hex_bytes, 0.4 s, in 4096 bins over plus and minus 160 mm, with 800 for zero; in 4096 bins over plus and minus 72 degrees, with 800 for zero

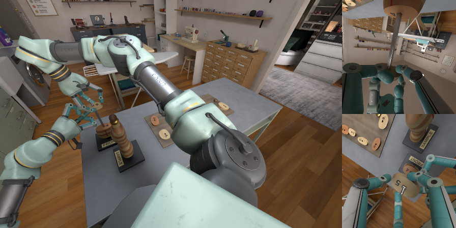R -336 345 444, 29 94 17, -84 33 -44, 44, tips 0 -28 145, 28 13 146, -29 14 146. L -376 377 420, 16 14 98, -74 68 2, 9, tips 0 0 147, 17 -9 108, -16 -10 108. Base. Head -59 42. Camera 596, 0 67 74, 100 0 0

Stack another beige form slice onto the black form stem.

7FE80A816800800800CA98007D77FE8218138057EE809804800800800800800800EEB800800800800800800800800800800800800800800
